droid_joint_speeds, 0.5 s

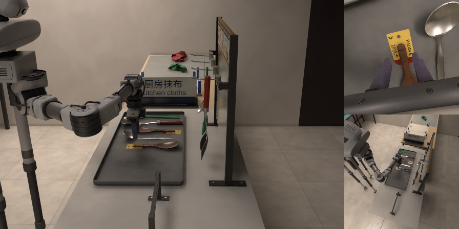R joints 46 90 -83 124 93 -97 80, 622 103 68, 1 -1 -100, 3 100 -1, 40. Torso joints 619. Base. Camera 841 -1394 686, -4 94 -34, 100 4 -1

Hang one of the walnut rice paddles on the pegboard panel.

[-0.01, -0.11, -0.17, -0.03, -0.18, 0.08, -0.04, 1.00, 0.000, 0.000, 0.000, 0.000]
